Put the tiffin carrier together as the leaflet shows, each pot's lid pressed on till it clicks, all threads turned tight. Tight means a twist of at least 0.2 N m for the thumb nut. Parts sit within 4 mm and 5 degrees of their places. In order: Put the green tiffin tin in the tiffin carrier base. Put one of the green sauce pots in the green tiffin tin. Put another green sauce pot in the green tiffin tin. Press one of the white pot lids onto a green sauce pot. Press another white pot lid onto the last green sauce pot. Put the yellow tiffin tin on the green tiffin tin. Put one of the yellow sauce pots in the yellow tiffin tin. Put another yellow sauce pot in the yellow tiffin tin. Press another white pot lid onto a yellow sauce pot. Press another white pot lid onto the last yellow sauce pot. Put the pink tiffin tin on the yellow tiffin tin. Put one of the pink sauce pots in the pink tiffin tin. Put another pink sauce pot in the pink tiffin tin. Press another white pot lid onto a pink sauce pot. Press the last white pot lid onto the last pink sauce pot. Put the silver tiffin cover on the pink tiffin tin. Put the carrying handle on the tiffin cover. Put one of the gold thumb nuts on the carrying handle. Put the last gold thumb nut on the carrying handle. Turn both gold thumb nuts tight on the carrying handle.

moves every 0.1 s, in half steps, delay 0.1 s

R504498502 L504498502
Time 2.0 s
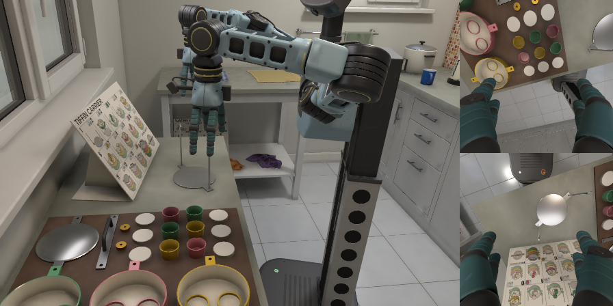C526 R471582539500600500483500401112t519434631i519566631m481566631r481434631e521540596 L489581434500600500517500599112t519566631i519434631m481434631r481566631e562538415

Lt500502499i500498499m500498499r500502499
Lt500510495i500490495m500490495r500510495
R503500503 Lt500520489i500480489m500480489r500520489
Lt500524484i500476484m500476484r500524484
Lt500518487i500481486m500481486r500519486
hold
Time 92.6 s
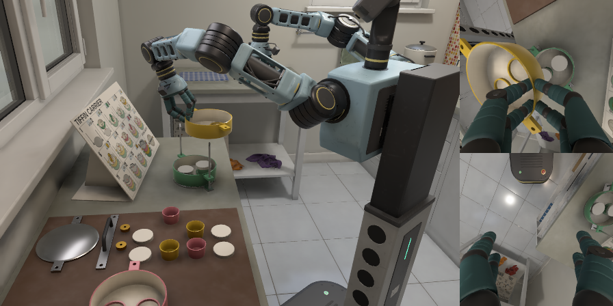C526 R526582572500600500423500436112t519434631i519566631m481566631r481434631e601540583 L459602521539592494410539517000t519503629i519491631m481492631r481504629e493540471

L460560515i501541461m501540461r501479489
L487550503i501541461m501540461r501479489
L502528499i501541461m501541461r501479489
Li501541461m501540461r501479489
Li501541461m501540461r501479489
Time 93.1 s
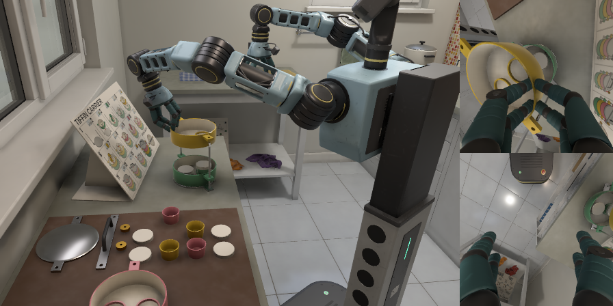C526 R526582572500600500423500436112t519434631i519566631m481566631r481434631e602540583 L453611523538592494409539517000t519503629i519491631m481492631r481504629e491547477

Li501541461m501540461r501479489
hold
L502500499
L503502497
L504506499500498500500
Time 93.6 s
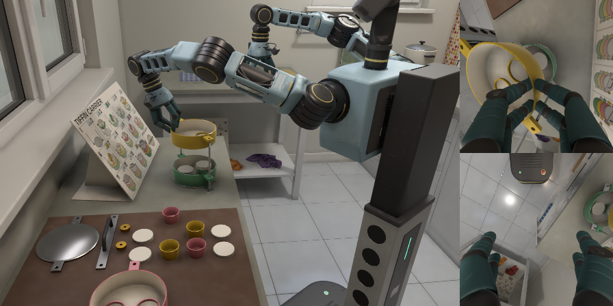C526 R526582572500600500423500436112t519434631i519566631m481566631r481434631e601540583 L453612523538592494409538517000t519503629i519491631m481492631r481504629e491547477

L504510499
L504512499
L504512499
L504512499
L504510499
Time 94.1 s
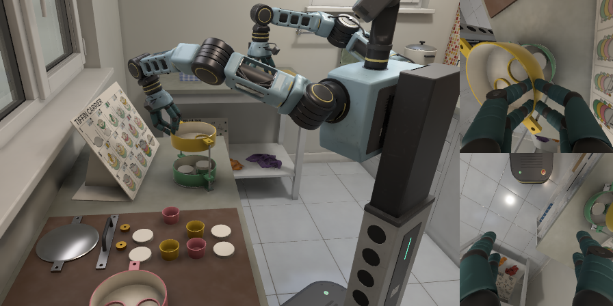C526 R526582572500600500423500436112t519434631i519566631m481566631r481434631e601540583 L453614523538592494409538516000t519503629i519491631m481492631r481504629e490548477

L504510499
L504510499
L504510499
hold
hold
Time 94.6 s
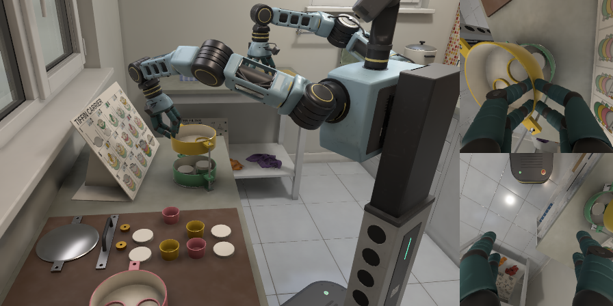C526 R526582572500600500423500436112t519434631i519566631m481566631r481434631e601540583 L453617523538592495409538516000t519504629i519492631m481492631r481504628e490549477

hold
L506496500497500505500
L504494502493500511500
L504492502
L506494500t499485493i501541461m501540462r501478489
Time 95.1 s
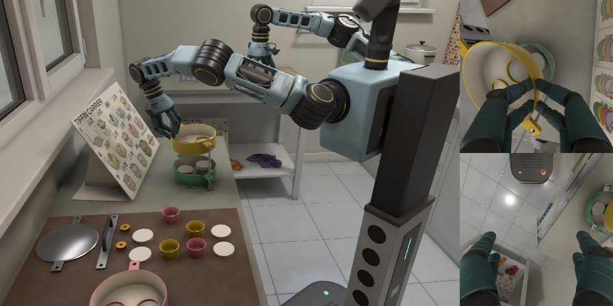C526 R526582572500600500423500436112t519434631i519566631m481566631r481434631e601540583 L453617523534594493407535516000t519504630i519492631m481492631r481504629e491547477

L506498500
hold
L507498499
L508498501
L507498502t499485492i501540461m501540462r501477488
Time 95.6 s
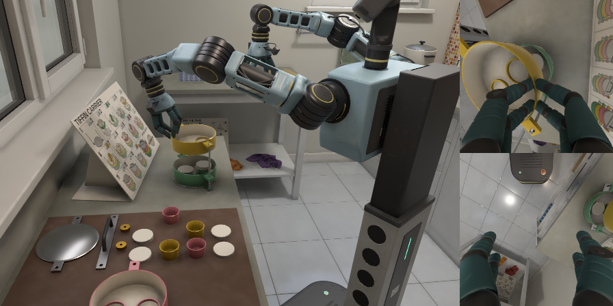C526 R526582572500600500423500436112t519434631i519566631m481566631r481434631e601540583 L454617523533594493407534516000t519504630i519492631m481492631r481504629e491546477

L504498502
L503498503
L501498502
hold
hold
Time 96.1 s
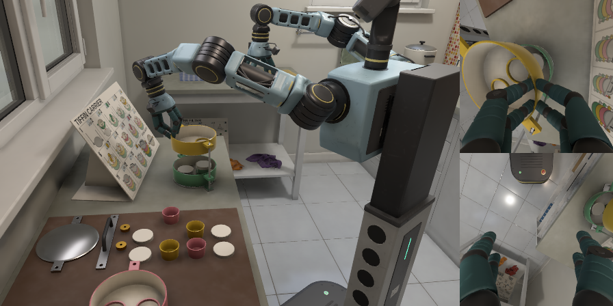C526 R526582572500600500423500436112t519434631i519566631m481566631r481434631e601540583 L454617523533594492407534516000t519505630i519493631m481492631r481504629e491547477

hold
L504496499
hold
L506496498
hold
Li501540461m501540461r501477487
hold
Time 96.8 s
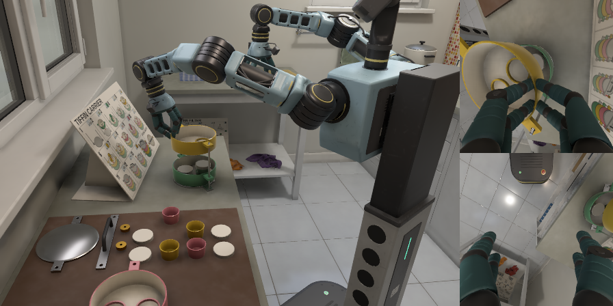C526 R526582572500600500423500436112t519434631i519566631m481566631r481434631e601540583 L454617523533594492407534515000t519505630i519493631m481492631r481504629e491546477

hold
hold
hold
L506496498
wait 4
L504498499
L504500499
hold
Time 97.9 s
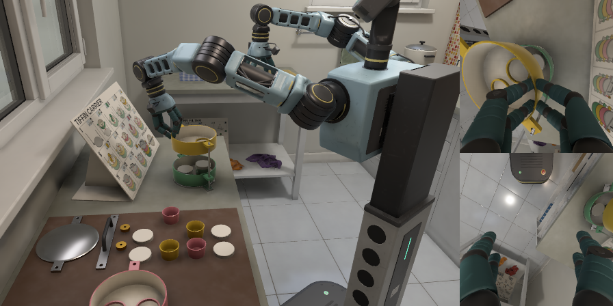C526 R526582572500600500423500436112t519434631i519566631m481566631r481434631e601540583 L454617523533594492407534515000t519505630i519493631m481492631r481504629e491546477

hold
L504498499
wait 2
L505492496501500502500
L505490496
L506490495503500503500
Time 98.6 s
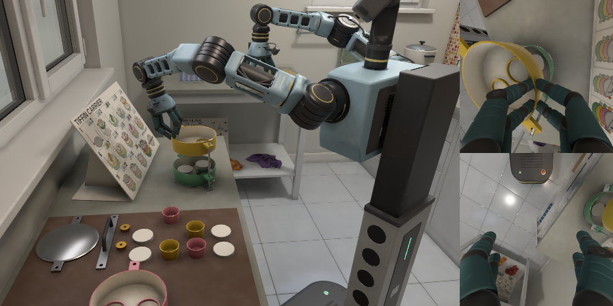C526 R526582572500600500423500436112t519434631i519566631m481566631r481434631e601540583 L454617523533594493407533516000t519505630i519493631m481492631r481504629e491546476

hold
L509496498500500500500
hold
L508496501
L507496502
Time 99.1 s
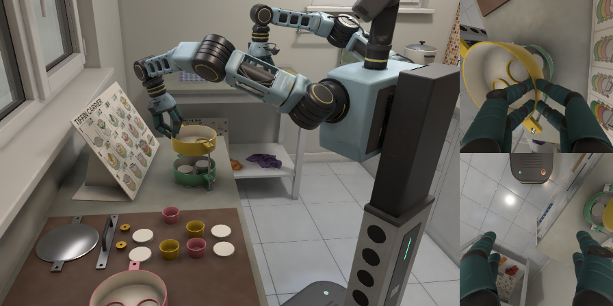C526 R526582572500600500423500436112t519434631i519566631m481566631r481434631e602540583 L454617523532595494407532516000t519505630i519493631m481493631r481505629e491545475

hold
L504498502
L501498502
hold
L502496499
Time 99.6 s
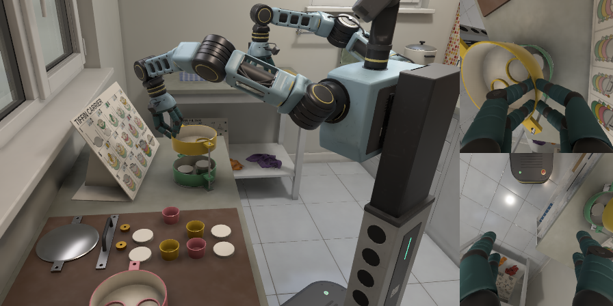C526 R526582572500600500423500436112t519434631i519566631m481566631r481434631e602540583 L454617523532595493407532516000t519505630i519493631m481493631r481505629e491545476

L503498495
Li501540462m501540462r501476487
L506496498
hold
hold
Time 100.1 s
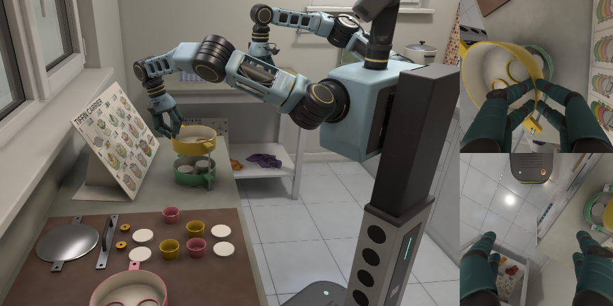C526 R526582572500600500423500436112t519434631i519566631m481566631r481434631e601540583 L454617523532595493407532516000t519505630i519493631m481493631r481505629e491545475

hold
L504498499
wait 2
L504498499
L504500499
hold
L504500499
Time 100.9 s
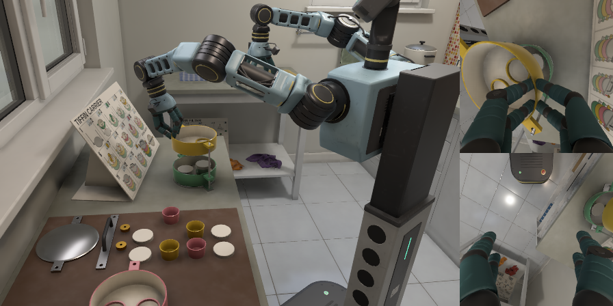C526 R526582572500600500423500436112t519434631i519566631m481566631r481434631e601540583 L454617523532595493407532516000t519505630i519493631m481493631r481505629e491545475

hold
hold
hold
L504514499
L504534499i501540462m501540462r501476487
L504554499i501540462m501540462r501476487
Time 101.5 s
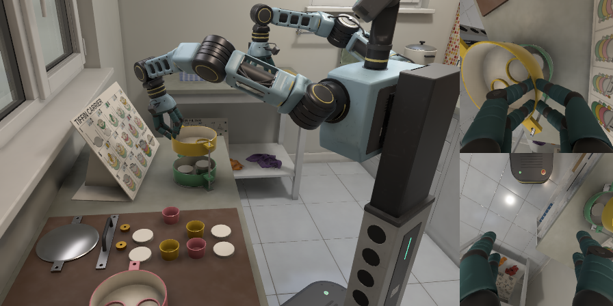C526 R526582572500600500423500436112t519434631i519566631m481566631r481434631e601540583 L454619523532595493407532516000t519505630i519493631m481493631r481505629e491546476

L504562499i501540462m501540462r501476487
L504560499i501540462m501540462r501476487
L504552499i501540462m501540462r501476487
L504538499i501540462m501540462r501476487
L504524499i501540462m501540462r501476487
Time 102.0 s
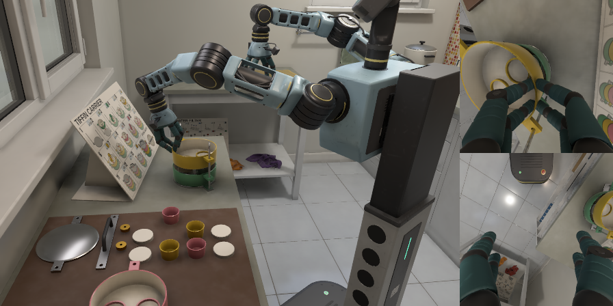C526 R526582572500600500423500436112t519434631i519566631m481566631r481434631e601540583 L454632523532595493407533516000t519505630i519493631m481493631r481505629e489552478

L504510499i501540462m501540462r501476487
Li501540462m501540462r501476487
Li501540462m501540462r501476487
Li501540462m501540462r501476487
Li501540462m501540462r501476487
L504500499500500500500t499488495i501533474m501533474r501482491
Lt500496498i500513493m500513493r500494497
Lt500501500i500499500m500499500r500501500
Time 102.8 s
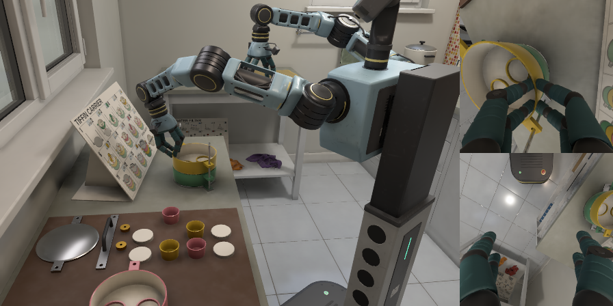C526 R526582572500600500423500436112t519434631i519566631m481566631r481434631e601540583 L454634523531595493407532516000t519505630i519492631m481492631r481505629e489552478

Lt500503500i500497500m500497500r500503500
L504498499t500505500i500496499m500496499r500505500
Lt500510501i500492500m500492500r500510501
Lt500510501m500493500r500510501
Lt500506501i500496500m500496500r500506501
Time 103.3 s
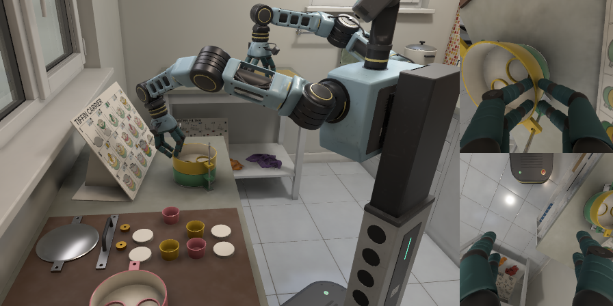C526 R526582572500600500423500436112t519434631i519566631m481566631r481434631e601540583 L454634523532595493407532516012t519513630i519485631m481485631r481513630e489553478

L503496500500500503500
L504480499502500509500
L504460499504500517500
L506436498505500525500e512446456
L506418498505500527500e520440452
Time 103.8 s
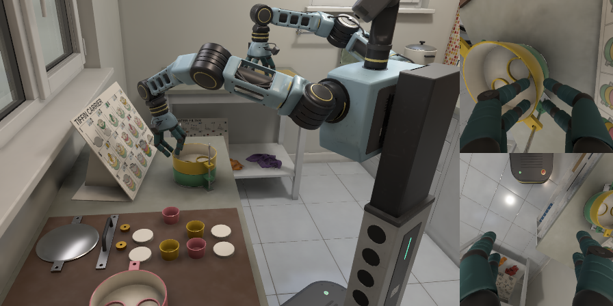C526 R526582572500600500423500436112t519434631i519566631m481566631r481434631e601540583 L454629523524597495404524516018t519517631i519483631m481483631r481517631e490547474

L507404499505500527500e519450445
L507398499505500527500e522452448
L507404499505500527500
L504416499505500525500
L504446499504500517500
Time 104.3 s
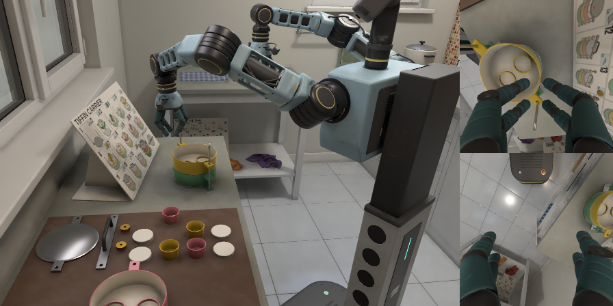C526 R526582572500600500423500436112t519434631i519566631m481566631r481434631e601540583 L454611523505600499402505517018t519517631i519483631m481483631r481517631e495535462

L504472499
hold
hold
hold
hold
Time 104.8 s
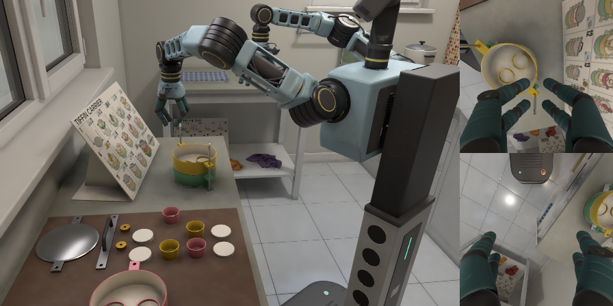C526 R526582572500600500423500436112t519434631i519566631m481566631r481434631e601540583 L454606523500600500401500517018t519517631i519483631m481483631r481517631e497534460

hold
B495500499
B483501497
B468503494
B459504492
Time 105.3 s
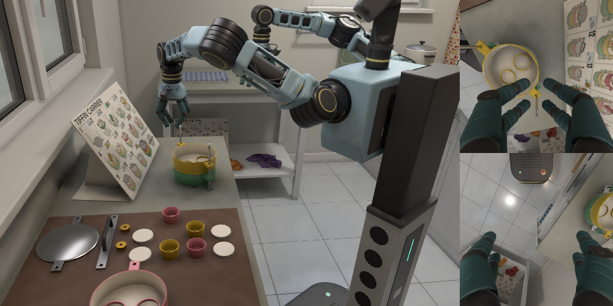C526 R531583567501600499422500437112t519434631i519566631m481566631r481434631e606540578 L459607519500600500402500518018t519517631i519483631m481483631r481517631e500533456

B461504492
B473503495
hold
hold
hold
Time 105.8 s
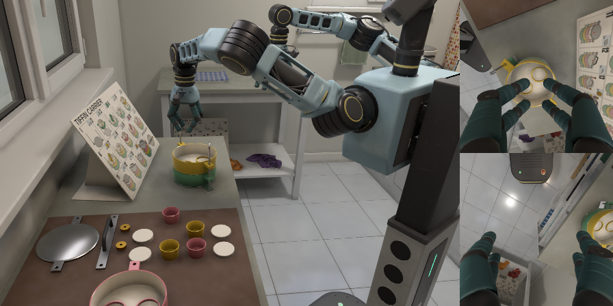C526 R538582560500600500421500438112t519434631i519566631m481566631r481434631e613540568 L465606512500600500402500519018t519517631i519483631m481483631r481517631e506534449

hold
hold
hold
hold
hold
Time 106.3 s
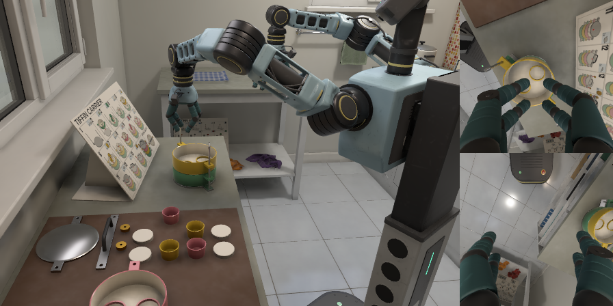C526 R539582559500600500421500438112t519434631i519566631m481566631r481434631e613540568 L466606511500600501402500519018t519517631i519483631m481483631r481517631e506534448

hold
L501500502
hold
hold
L508498475t500504500i500496500m500496500r500505500
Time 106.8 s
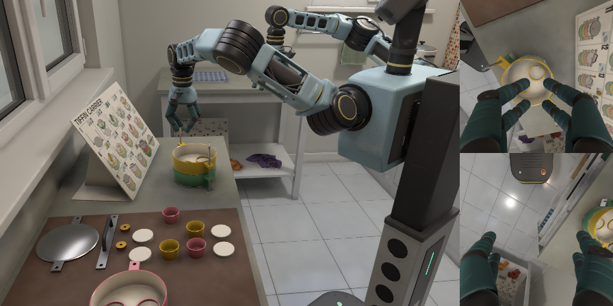C526 R538582559500600500421500438112t519434631i519566631m481566631r481434631e613540568 L465606512500600500402500519018t519517631i519483631m481483631r481517631e506534448

L513498453500502500500t500514500i500485500m500485500r500515500
L518498419500504500500
L525498396500508500500i500490500m500490500r500510500
L527506380498510501500
L529516376497512500500
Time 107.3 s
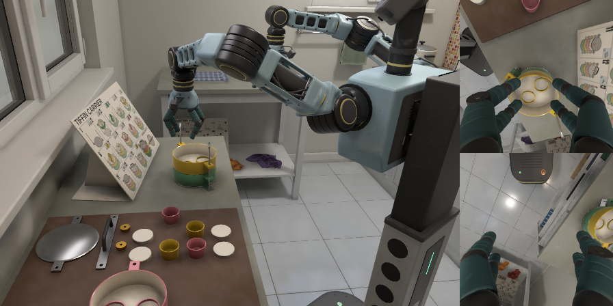C526 R538582560500600500421500438112t519434631i519566631m481566631r481434631e613540568 L468606495499600501403499523046t519531631i519469631m481469631r481531631e508536431

L529532379497512500500
L530542383497514500500e542526407
L530552386497514500500e553504424
L530554383497512500500e560484441
L530554383499512498500e562476453
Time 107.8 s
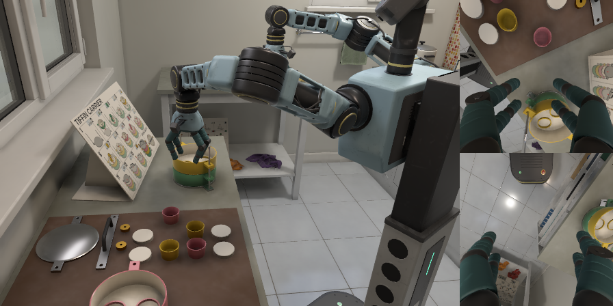C526 R538582560500600500421500438112t519434631i519566631m481566631r481434631e613540568 L473615471499600501405499532046t519531631i519469631m481469631r481531631e518540411

L529554382499512498500
L527558383497512500500
L525564387497512500500
L523572400
L520576418
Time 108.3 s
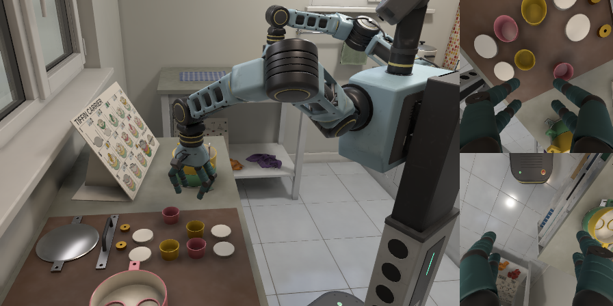C526 R538582560500600500421500438112t519434631i519566631m481566631r481434631e613540568 L478629446500600501408499540046t519531631i519469631m481469631r481531631e529535403

L515572443497502500500
L510560468
L507538486
L505518496
hold
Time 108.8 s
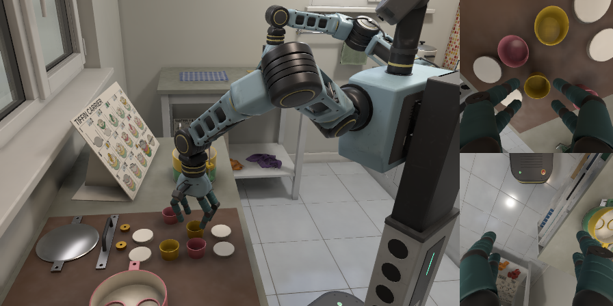C526 R538582560500600500421500438112t519434631i519566631m481566631r481434631e613540568 L480641439500600500409500541046t519531631i519469631m481469631r481531631e528537403

hold
hold
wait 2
L500498500
L498498501
hold
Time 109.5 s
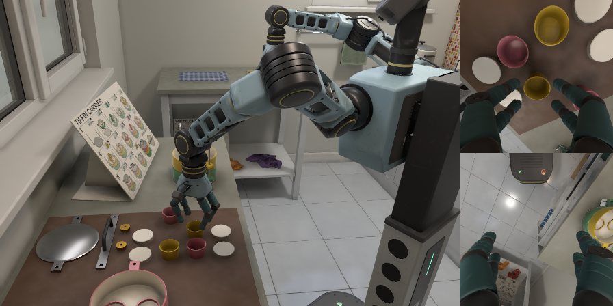C526 R538582560500600500421500438112t519434631i519566631m481566631r481434631e613540568 L479641439500600500409500541046t519531631i519469631m481469631r481531631e527537403

hold
hold
L505514503
L507528505501500502500
L507536505
L504532502
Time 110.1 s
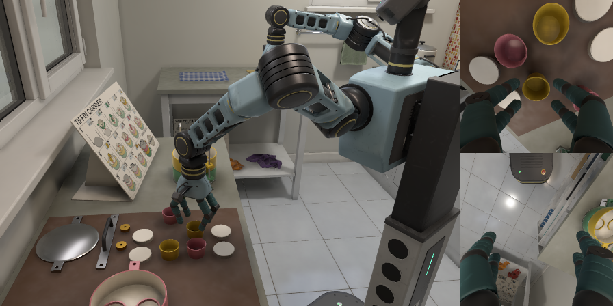C526 R538582560500600500421500438112t519434631i519566631m481566631r481434631e613540568 L480645440500600500409500541046t519531631i519469631m481469631r481531631e525539404

L504520502
hold
L503500500
Lt500495500i500505500m500505500r500494500
Lr500490500
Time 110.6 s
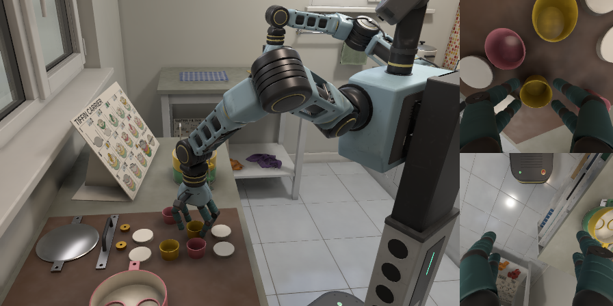C526 R538582560500600500421500438112t519434631i519566631m481566631r481434631e613540568 L480647440500600500409500541046t519531631i519469631m481469631r481531631e524540404

Lt500495500i500505500m500505500r500495500
Lt500495500i500505500m500505500r500495500
Lt500495500i500505500m500505500
Lt500496499i500507499m500507499r500493499
Lt500488496i500519494m500519494r500480494
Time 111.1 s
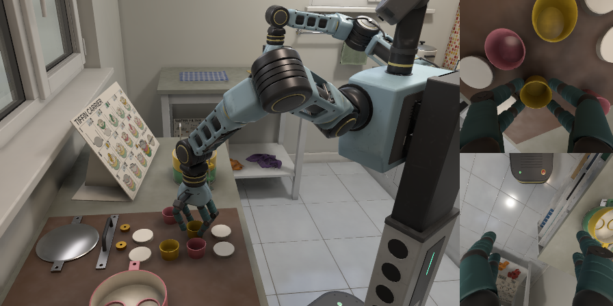C526 R538582560500600500421500438112t519434631i519566631m481566631r481434631e613540568 L480647440500600500409500541031t519523631i519476631m481476631r481523631e524540404

Lt500482493i500528488m500528488r500471488
Lt500486495i500523491m500522491r500477490
Lt499490497i500518494m500517494r500481493
Lt499492498i500515495m500514495r500485494
Lt499494498i500513496m500513496r500486495
Li500512496m500511496r500488495
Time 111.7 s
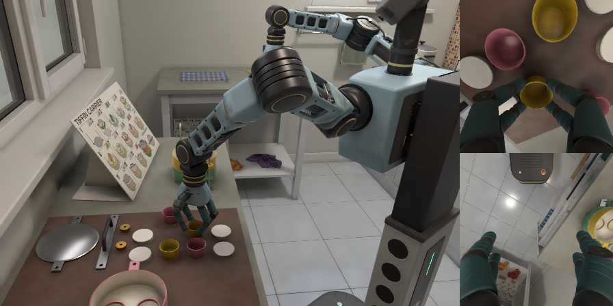C526 R538582560500600500421500438112t519434631i519566631m481566631r481434631e613540568 L480647440500600500409499541027t519521630i519478630m481479630r481521631e524540404

Lt499494499i500511497m500510497r500488496
L503494500
L503474500t500493498i500512496m500512496r500487496
L503446500
L502414512t500494498i500511496m500511496r500488496
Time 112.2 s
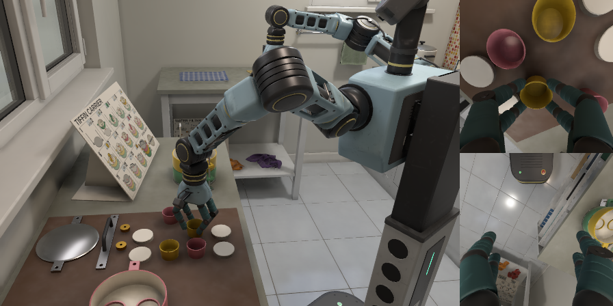C526 R538582560500600500421500438112t519434631i519566631m481566631r481434631e613540568 L480644440499600500409499541027t519521630i519478631m481478630r481521630e526538404

L500394528500502500500i500511497m500510497
L498392557500508500500e519488497
L494400580500514500500
L491412601502522499500
L489422611502526499500
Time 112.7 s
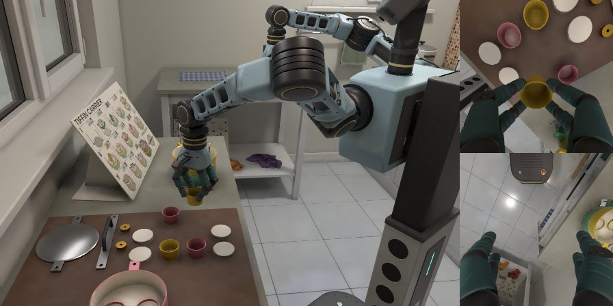C526 R538582560500600500421500438112t519434631i519566631m481566631r481434631e613540568 L479623452499600500412499547027t519521630i519478631m481478630r481521630e529535404

L490428618502528499500
L491428620500528500500
L491432623500528500500
L491436623502528499500e421540561
L488448625503526500500e429516580
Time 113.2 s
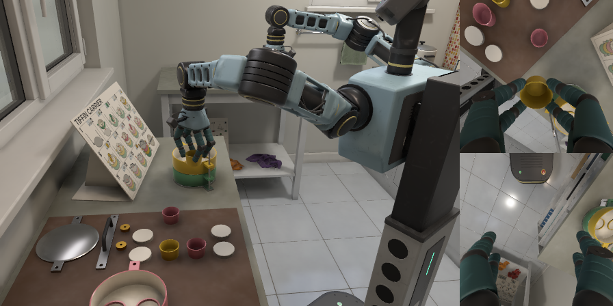C526 R538582560500600500421500438112t519434631i519566631m481566631r481434631e613540568 L476606480500600499425500566027t519521630i519478631m481478630r481521630e515542413

L488462628503526500500e446482603
L487480634503526500500
L491494638503528500500
L491514638504524499500i500512496m500511497r500487496
L492534630504520499500
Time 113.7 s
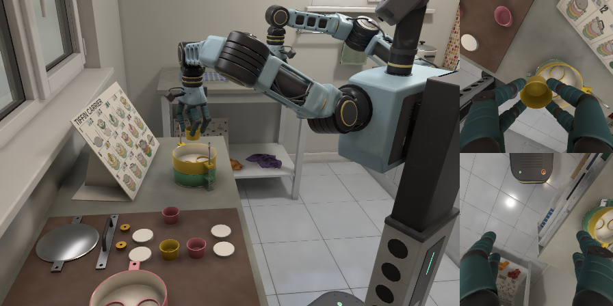C526 R538582560500600500421500438112t519434631i519566631m481566631r481434631e613540568 L473603505500600498437501578027t519521630i519478631m481478630r481521630e506535438

L493566603
L495590569
L498592535
L500576513
L501546502
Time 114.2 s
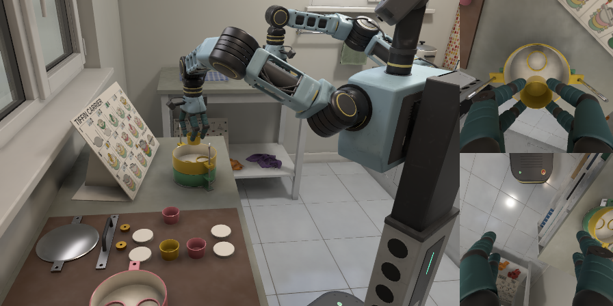C526 R538582560500600500421500438112t519434631i519566631m481566631r481434631e613540568 L472621520500600499441501581027t519521630i519478630m481478630r481521630e503539455

hold
L503506500501500502500
hold
hold
L487502485
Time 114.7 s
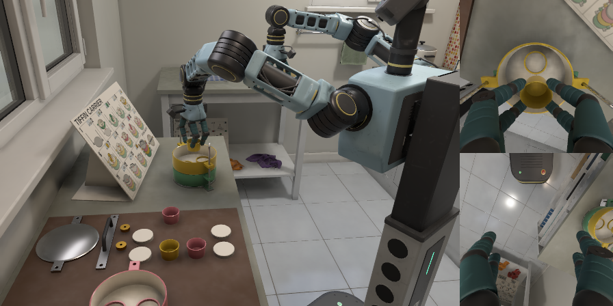C526 R538582560500600500421500438112t519434631i519566631m481566631r481434631e613540568 L472622520500600500441500581027t519521630i519478630m481478630r481521630e502540455

L471510472
L465528467
L470546473
L484554484
L495552494
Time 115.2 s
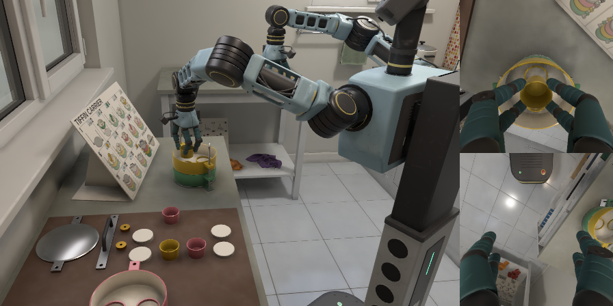C526 R538582559500600500421500438112t519434631i519566631m481566631r481434631e613540568 L465629515500600500441500581027t519521630i519478630m481478630r481521630e500544454

L502542499
L504530499
hold
hold
hold
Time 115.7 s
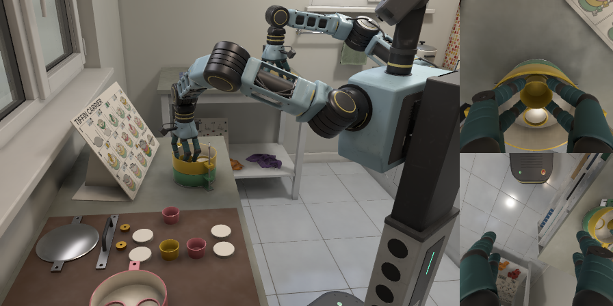C526 R538582560500600500421500438112t519434631i519566631m481566631r481434631e613540568 L465636515500600500441500581027t519521630i519478630m481478630r481521630e499546455

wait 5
Lt500497499i500506498m500506498r500493498
Lt500501500i500501500m500501500r500501500
Lt500502500i500498500m500498500r500502500
Lt500504500i500496500m500496500r500504500
Lt500504500i500495500m500495500r500504500
hold
Lt500502500i500498500
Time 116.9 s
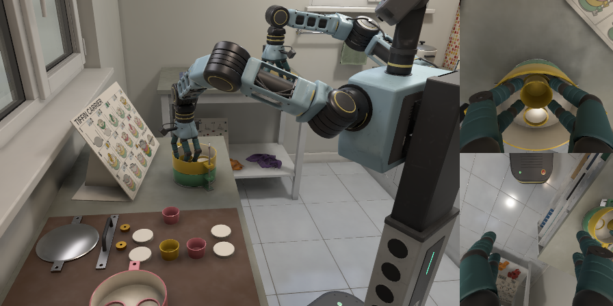C526 R538582560500600500421500438112t519434631i519566631m481566631r481434631e613540568 L465636515500600500441500581038t519526630i519473631m481473631r481527631e499546455

hold
L504484499t500504500i500497500m500497500r500504500
L504460499i500496500m500496500
L504426499t499503501
L503396497t499502501
L503378487r500502501e514468467
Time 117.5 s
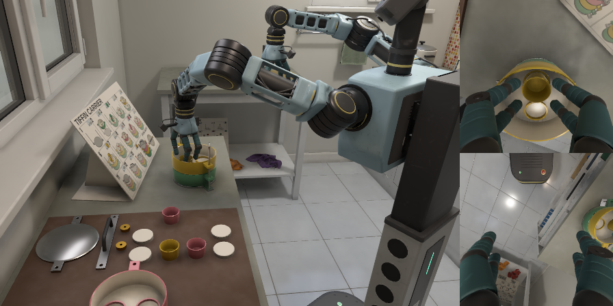C526 R538582560500600500421500438112t519434631i519566631m481566631r481434631e613540568 L465628515500600500441499581045t519531631i519469631m481470631r481530631e501542453

L504372468
L504396436r500501500
L504434402
L505478376
L505508363
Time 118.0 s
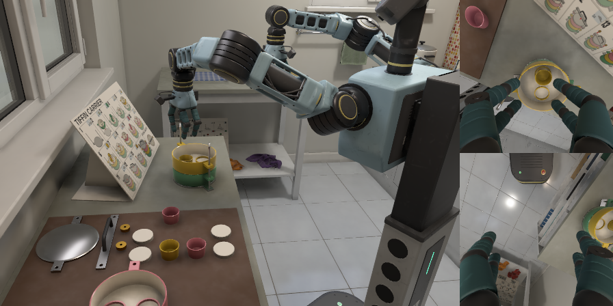C526 R538582560500600500421500438112t519434631i519566631m481566631r481434631e613540568 L465607504499600501441499581047t518531631i519469631m481469631r481532631e505539435

L505528360
L506538364e528572390
L508542370497502500500e543532411
L510544372
L510542366
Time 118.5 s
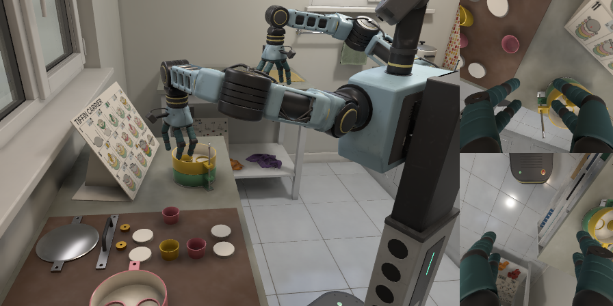C526 R538582559500600500421500438112t519434631i519566631m481566631r481434631e613540568 L465613475500600502442498581047t518531631i519469631m481469631r481532631e512548411

L509542362
L506542361
L503542361e553464476
L505542363
L504544366
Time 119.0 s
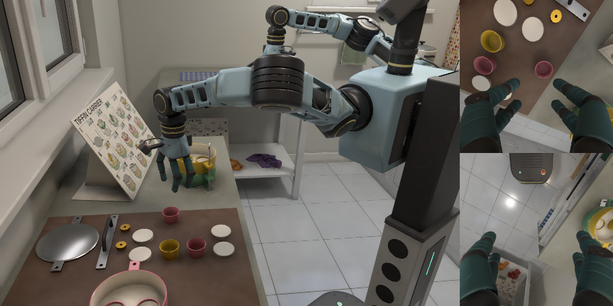C526 R538582560500600500421500438112t519434631i519566631m481566631r481434631e613540568 L466624443500600501442499581047t518531631i519469631m481469631r481532631e526539403

L505550373
L504564384
L505570410
L504570442
L504554471
